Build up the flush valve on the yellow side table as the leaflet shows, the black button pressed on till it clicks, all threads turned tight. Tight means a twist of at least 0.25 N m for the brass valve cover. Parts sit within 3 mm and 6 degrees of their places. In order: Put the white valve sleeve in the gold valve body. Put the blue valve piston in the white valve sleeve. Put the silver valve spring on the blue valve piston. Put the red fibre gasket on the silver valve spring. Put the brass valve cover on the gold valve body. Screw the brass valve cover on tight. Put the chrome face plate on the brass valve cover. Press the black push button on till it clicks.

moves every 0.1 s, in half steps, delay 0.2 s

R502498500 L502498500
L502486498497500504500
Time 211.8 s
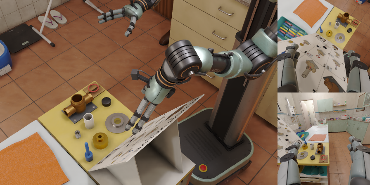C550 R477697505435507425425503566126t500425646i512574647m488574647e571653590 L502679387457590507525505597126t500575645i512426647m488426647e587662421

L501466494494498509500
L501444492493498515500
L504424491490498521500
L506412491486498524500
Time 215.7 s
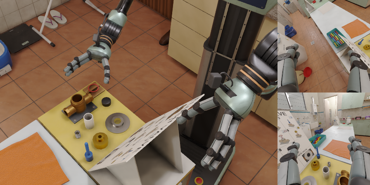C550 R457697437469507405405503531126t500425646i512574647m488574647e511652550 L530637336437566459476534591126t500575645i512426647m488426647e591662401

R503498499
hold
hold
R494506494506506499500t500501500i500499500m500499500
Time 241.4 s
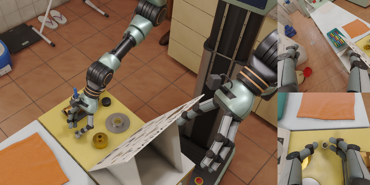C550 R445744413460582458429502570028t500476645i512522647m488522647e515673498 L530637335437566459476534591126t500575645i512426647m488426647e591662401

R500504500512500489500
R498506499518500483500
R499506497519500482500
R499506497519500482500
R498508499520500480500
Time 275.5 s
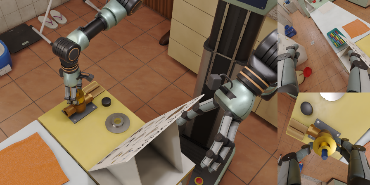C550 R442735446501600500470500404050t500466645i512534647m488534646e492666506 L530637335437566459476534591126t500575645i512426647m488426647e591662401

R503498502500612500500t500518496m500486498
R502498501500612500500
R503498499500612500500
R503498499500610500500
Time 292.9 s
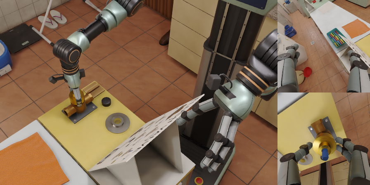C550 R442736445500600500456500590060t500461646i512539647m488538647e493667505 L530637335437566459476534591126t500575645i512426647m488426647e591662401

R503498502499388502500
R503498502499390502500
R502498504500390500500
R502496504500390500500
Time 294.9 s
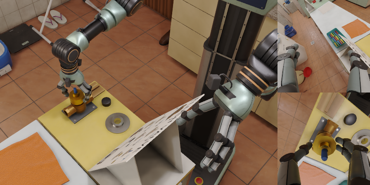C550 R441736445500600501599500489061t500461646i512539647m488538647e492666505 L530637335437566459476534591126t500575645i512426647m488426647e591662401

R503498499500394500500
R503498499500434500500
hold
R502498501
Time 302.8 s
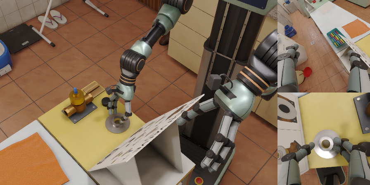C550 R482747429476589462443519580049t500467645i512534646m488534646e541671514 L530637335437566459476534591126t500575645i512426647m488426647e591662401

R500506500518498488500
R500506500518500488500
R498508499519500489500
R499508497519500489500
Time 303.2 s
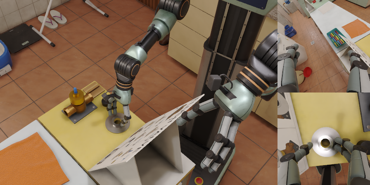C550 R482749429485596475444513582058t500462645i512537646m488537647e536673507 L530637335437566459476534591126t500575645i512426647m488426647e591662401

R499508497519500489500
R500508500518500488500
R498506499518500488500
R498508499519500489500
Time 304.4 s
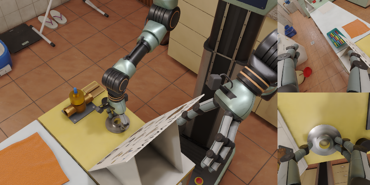C550 R482753428500600500445500584058t500462645i512537646m488537647e526674491 L530637335437566459476534591126t500575645i512426647m488426647e591662401

Rt500505500i500495500m500495500
Rt500505500i500495500m500495500
Rt500505500i500495500m500495500
Rt500505500i500495500m500495500
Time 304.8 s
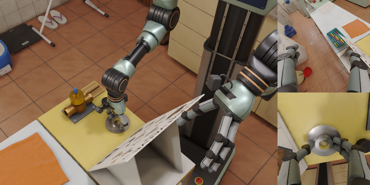C550 R482753428500600500445500584047t500468645i512532647m488532647e526674491 L530637335437566459476534591126t500575645i512426647m488426647e591662401

R501496503t500499500i500499500m500495500
R501486503t500503499i500498499m500498499
R501472503t500509498i500494499m500494499
R501456503t500516496i500490498m500491498
R499446502t500516495i500489497m500489497
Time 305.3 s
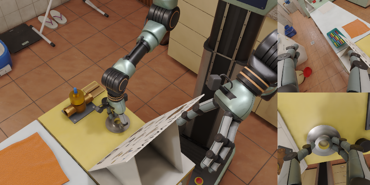C550 R482752428500600500445500584042t500469646i512529647m488528647e526674492 L530637335437566459476534591126t500575645i512426647m488426647e591662401

R496432502t500516495i500487497m500488497
R492424505501500498500m500487497
R483414508t500515496
R472408513500502500500
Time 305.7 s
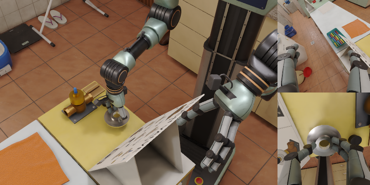C550 R481741429500600500445500584039t500472645i512528646m488528646e527674493 L530637335437566459476534591126t500575645i512426647m488426647e591662401

R459410519
R446424524
R430444531501502498500
R417464536
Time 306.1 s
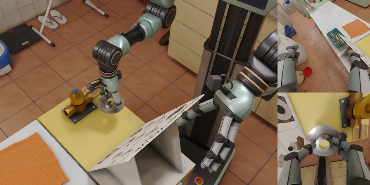C550 R475723431500600500446500584039t500472645i512528646m488528647e521674496 L530637335437566459476534591126t500575645i512426647m488426647e591662401

R411484537
R408494538
R416500538500502500500
R428506534
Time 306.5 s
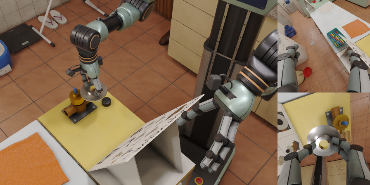C550 R458714438500600500447500585039t500472645i512528646m488528647e500669504 L530637335437566459476534591126t500575645i512426647m488426647e591662401

R451522523
R476538511
R495538504
R502528501
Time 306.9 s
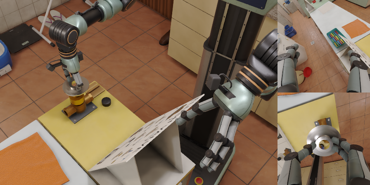C550 R442717445501600500447500585039t500472645i512528646m488528647e488664510 L530637335437566459476534591126t500575645i512426647m488426647e591662401

R504516501
hold
hold
hold
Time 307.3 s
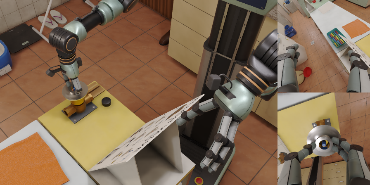C550 R441724445501600500447500585039t500472645i512528646m488528647e489664508 L530637335437566459476534591126t500575645i512426647m488426647e591662401

hold
hold
R504496501
hold
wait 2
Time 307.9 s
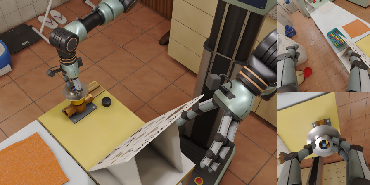C550 R441724445500600500447500585039t500472645i512528646m488528647e489665508 L530637335437566459476534591126t500575645i512426647m488426647e591662401

R502498501
R502502501
R502504501
R502506501
R503506499
R503506499
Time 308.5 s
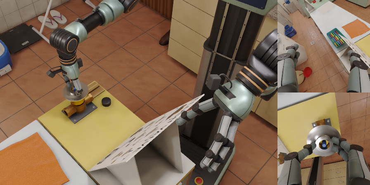C550 R441725445501600500447500585039t500472645i512528646m488528647e490665508 L530637335437566459476534591126t500575645i512426647m488426647e591662401

R502506501
R502506501
R503508502
R504508501
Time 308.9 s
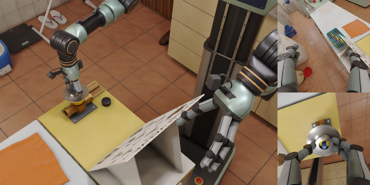C550 R441727445500600500447500585039t500472645i512528646m488528647e490665508 L530637335437566459476534591126t500575645i512426647m488426647e591662401

R503506499
R502506501
R502504501
hold
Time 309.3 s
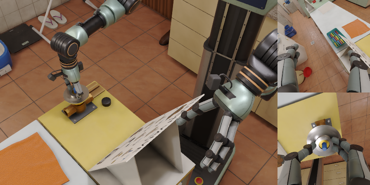C550 R441729445500600500447500585039t500472645i512528646m488528647e491665507 L530637335437566459476534591126t500575645i512426647m488426647e591662401

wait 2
Rt500508498i500494499m500494499
Rt500501500i500499500m500499500
R502496501t500498500i500502500m500502500
R503492502499500502500t500497500i500503500m500503500
R509480504497498505500t500497500i500504500m500504500
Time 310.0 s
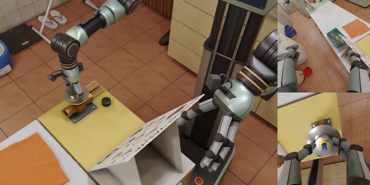C550 R441729445500600500447500585040t500471645i512528647m488529647e491666507 L530637335437566459476534591126t500575645i512426647m488426647e591662401

R521470509493496510500t500495500i500505500m500505500
R544468517487492516500
R566476524485486519500
R582488527485484523500t500498500
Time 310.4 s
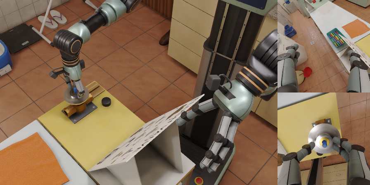C550 R443726446497600498446500584047t500468645i512532647m488532647e492665511 L530637335437566459476534591126t500575645i512426647m488426647e591662401

R587504528484484525500i500501500
R581528526485484526500
R567550522485484526500
R548566515487484527500
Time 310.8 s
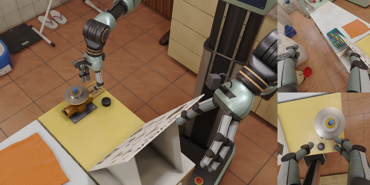C550 R458724451481597485437499578053t500464645i512534647m488535647e507665530 L530637336437566459476534591126t500575645i512426647m488426647e591662401

R529572510488486526500
R517568506490488522500
R508558505492490519500
R505542503495494511500
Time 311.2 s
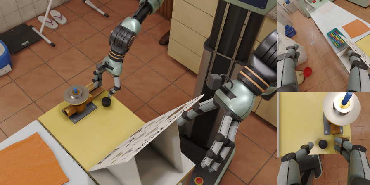C550 R469736454465590473429493570054t500464645i512535647m488535647e529665535 L530637335437566459476534591126t500575645i512426647m488426647e591662401

R503530502
R502514501499498502500
R502504501
hold
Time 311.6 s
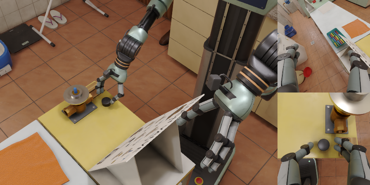C550 R470747454459585468427489567054t500464645i512535647m488535647e535665533 L530637335437566459476534591126t500575645i512426647m488426647e591662401

hold
R502498501501502498500m500499500
R500502500505502492500t500505499i500497499m500496499
R498504499513500484500t500502500i500498500m500498500
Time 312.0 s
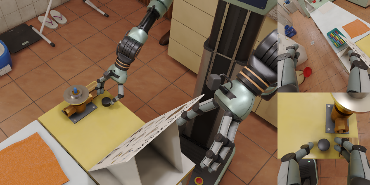C550 R470747454459585468426489567054t500464645i512535647m488535647e535665533 L530637335437566459476534591126t500575645i512426647m488426647e591662401

R498506499515498481500t500506499i500495499m500496499
R498508499515500481500t500499500i500500501m500500501
R497508501515500481500m500501500
R498506499515500481500t500498501
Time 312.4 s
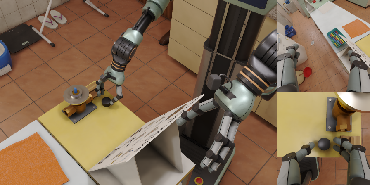C550 R470749454468592476425492566047t500468645i512532646m488532646e531667530 L530637335437566459476534591126t500575645i512426647m488426647e591662401

R498506499516500479500
R498508499516500479500
R498508499515500481500
R498508499515500481500
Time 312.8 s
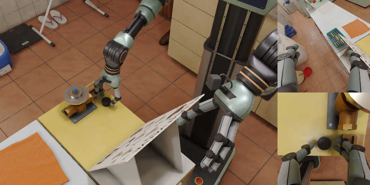C550 R469751454482597486424495565050t500466646i512533647m488533646e524669525 L530637335437566459476534591126t500575645i512426647m488426647e591662401

R498506499515500481500
R500506500514500483500
R500504500509500489500
R502500501503500495500
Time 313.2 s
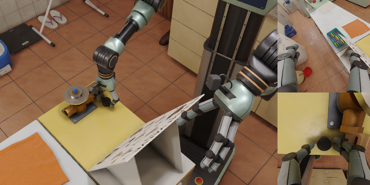C550 R469753454496600497424499565050t500466646i512533647m488533646e517671518 L530637335437566459476534591126t500575645i512426647m488426647e591662401

R502498501
hold
Rt500505500i500495500m500496501
Ri500494500m500495501
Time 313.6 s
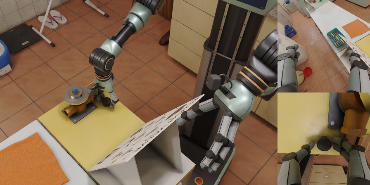C550 R469754454500600500424500565050t500466646i512533647m488533646e514671515 L530637335437566459476534591126t500575645i512426647m488426647e591662401

R500500500t500505500m500495500
Rt500506500i500494500m500494500
Rt500506500i500494500m500494500
Rt500506500i500494500m500494500
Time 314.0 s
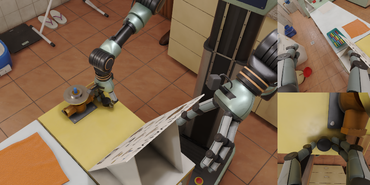C550 R469754454500600500424500565040t500471646i512528647m488529647e514671514 L530637335437566459476534591126t500575645i512426647m488426647e591662401

Rt500501500i500499500m500498500
Rt500514496i500489497m500490497
R503496499t500526489i500480493m500480493
R503486499t500535481i500472488m500473488
R502472501t500534482m500473489
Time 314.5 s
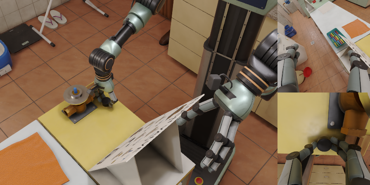C550 R469754454500600500424500565033t500474646i512525647m488525647e514671514 L530637335437566459476534591126t500575645i512426647m488426647e591662401

R501458503i500471488m500472489
R499446502
R498432499t500532484
R494422498
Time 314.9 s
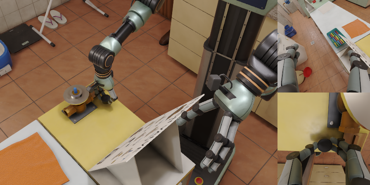C550 R469749454500600500424500565030t500477645i512524647m488524646e514671516 L530637335437566459476534591126t500575645i512426647m488426647e591662401

R488414497
R478408493
R463414488500498500500
R446424484
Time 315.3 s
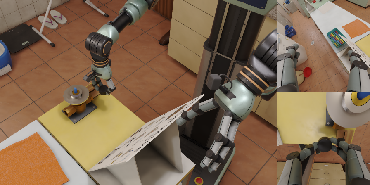C550 R467732453500600500424500565030t500477645i512524647m488524646e509669521 L530637335437566459476534591126t500575645i512426647m488426647e591662401

R432452480
R427480476
R433496478
R444500483
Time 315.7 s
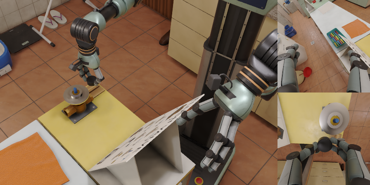C550 R456717450500600500424500564030t500477645i512524647m488524646e496665518 L530637335437566459476534591126t500575645i512426647m488426647e591662401

R463506488
R477508492
R492504497
hold
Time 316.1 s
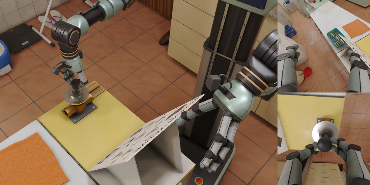C550 R443718445500600500424500564030t500477645i512524647m488524646e488664511 L530637335437566459476534591126t500575645i512426647m488426647e591662401

hold
hold
R502502501
R503504499
R503506499
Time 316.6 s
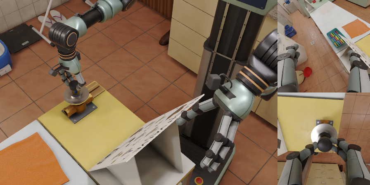C550 R442719445500600500424500564030t500477645i512524647m488524646e488664510 L530637335437566459476534591126t500575645i512426647m488426647e591662401

R503508499
R503508502
R503508502
R503508502
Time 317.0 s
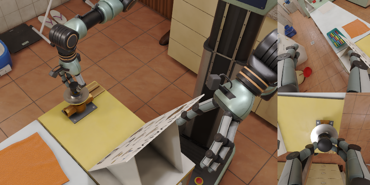C550 R442721445500600500424500564030t500477645i512524647m488524646e489664509 L530637335437566459476534591126t500575645i512426647m488426647e591662401

R503508499
R503508499
R502508501
R502510501
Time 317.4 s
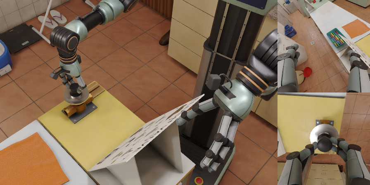C550 R442723445500600500424500564030t500477645i512524647m488524646e490665509 L530637335437566459476534591126t500575645i512426647m488426647e591662401

R503512502
hold
R503510502
hold
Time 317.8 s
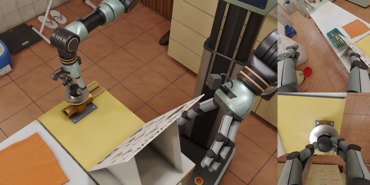C550 R442724445499600500423500564030t500477645i512524647m488524646e490665508 L530637335437566459476534591126t500575645i512426647m488426647e591662401

hold
Rt500525489i500478492m500478492
R503508502t500509497i500492498m500492498
R503506502t500499500i500501500m500501500
R503504502500500500500t500498500i500502500m500502500
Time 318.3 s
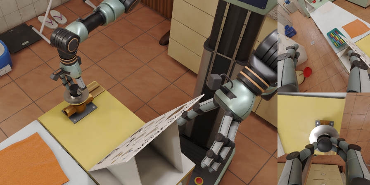C550 R442724445499600500423499564030t500477645i512524646m488524646e490665508 L530637335437566459476534591126t500575645i512426647m488426647e591662401

R505490503497500505500t500497500i500503500m500503500
R509470504491500513500t500497500i500504500m500504500
R516448505486500522500t500487500i500512500m500512500
R529438507483500527500t500480500i500519500m500519500
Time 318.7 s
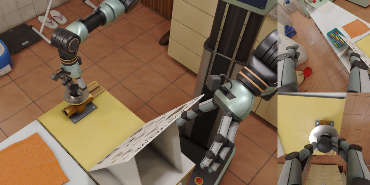C550 R442724445498600499424499564036t500474645i512527647m488527646e491665509 L530637335437566459476534591126t500575645i512426647m488426647e591662401

R545438508480500530500t500480500i500518500m500518500
R559448508480500530500t500487500
R567462508480500530500m500505500
R571474505480500530500
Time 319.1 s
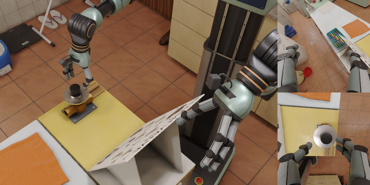C550 R447712445479597487424492565068t500457645i512542647m488543647e495663523 L530637335437566459476534591126t500575645i512426647m488426647e591662401

R566484505483500527500
R558490507486500522500
R543494507493500514500
R534498506496500509500
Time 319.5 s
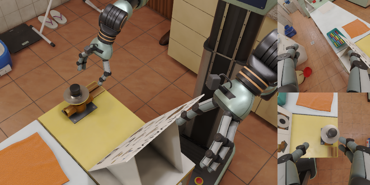C550 R460705446459587474427485566079t500451645i512547647m488548647e517665533 L530637335437566459476534591126t500575645i512426647m488426647e591662401

hold
R506500502
hold
R501500503
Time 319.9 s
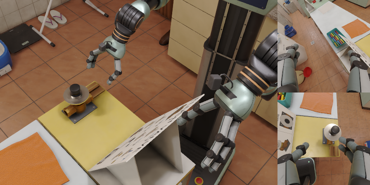C550 R467705447452583471428482567079t500451645i512548647m488548647e534665533 L530637335437566459476534591126t500575645i512426647m488426647e591662401

hold
hold
hold
hold
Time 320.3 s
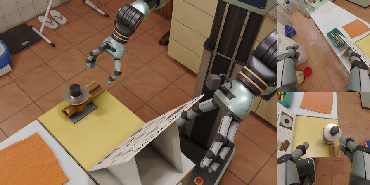C550 R467705447453583471428482567079t500451645i512548647m488548647e534665533 L530637335437566459476534591126t500575645i512426647m488426647e591662401

hold
hold
hold
hold
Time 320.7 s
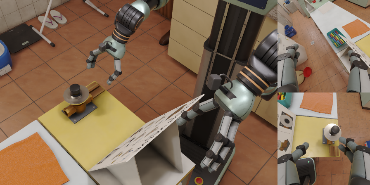C550 R467705447453583471428482567079t500451645i512548647m488548647e534665533 L530637335437566459476534591126t500575645i512426647m488426647e591662401

hold
hold
hold
